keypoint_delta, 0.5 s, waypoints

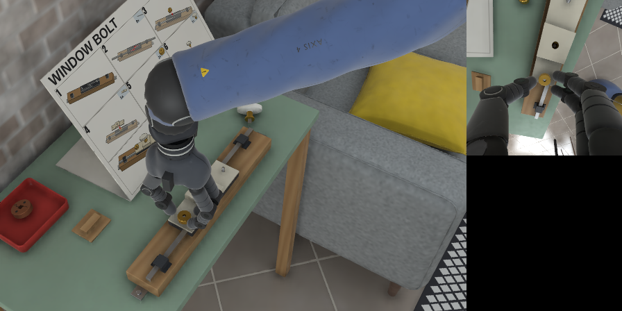R -90 915 623, 0 100 -1, 95 0 -33, 28, tips 0 -26 176, 15 24 178, -15 24 178. Base. Camera 992, 0 77 64, 100 0 0

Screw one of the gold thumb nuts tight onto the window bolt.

R501500498504500451493500551t500500500i500500500m500500500 B500500500
